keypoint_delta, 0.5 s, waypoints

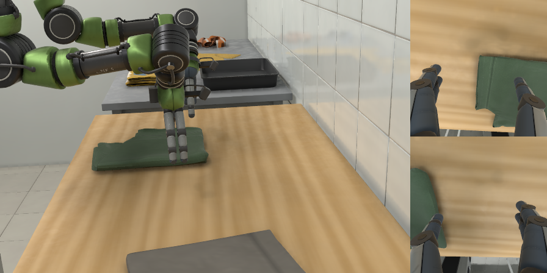R -87 397 1160, 0 100 0, 16 0 -99, 126, tips 0 -75 145, 12 74 147, -12 74 146. L -61 416 1562, 0 100 -1, 5 -1 -100, 126, tips 0 75 146, 12 -74 147, -12 -74 147. Base. Camera 500, -1 31 95, 100 5 0

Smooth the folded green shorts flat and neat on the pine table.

R501501499t500500500i500500500m500500500 L490490574501495492499505492t500499500i500500500m500501500 B500500500
